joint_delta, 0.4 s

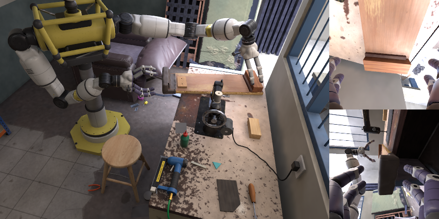R joints 7 -11 -51 115 -152 50 -28, 447 394 832, 29 95 -12, 3 -13 -99, 134, tips 29 -80 235, 29 80 235, -29 80 235, -29 -80 235. L joints 68 68 -37 62 55 -99 -41, 700 1049 895, 17 24 -95, -92 39 -7, 202, tips 29 147 211, 29 -148 215, -29 -148 215, -29 148 215. Torso joints 484. Camera 1637 -139 1797, -64 34 -69, 44 90 3

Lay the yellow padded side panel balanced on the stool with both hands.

R460467489476463498513501i500500500m500500500r500500500 L489502482486472529460500i500500500m500500500r500500500
